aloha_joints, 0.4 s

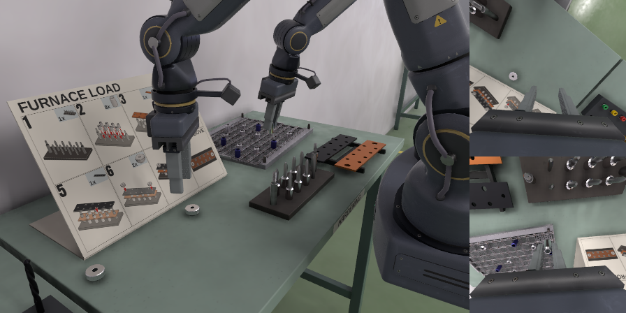R joints -10 35 9 106 -45 42 54, 486 -112 126, 21 -1 -98, 9 100 1, 16. L joints -21 30 -38 100 -2 51 12, 459 291 146, 0 0 -100, -40 92 0, 44. Torso joints 571. Base. Camera 100 716 418, 47 -79 -39, -86 -51 -1
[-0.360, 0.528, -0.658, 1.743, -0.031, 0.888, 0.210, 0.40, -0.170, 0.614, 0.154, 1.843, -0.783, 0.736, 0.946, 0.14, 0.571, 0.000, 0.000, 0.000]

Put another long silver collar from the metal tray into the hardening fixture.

[-0.359, 0.529, -0.658, 1.742, -0.030, 0.887, 0.210, 0.40, -0.335, 0.494, 0.124, 2.126, -0.839, 0.661, 1.203, 0.00, 0.571, 0.000, 0.000, 0.000]
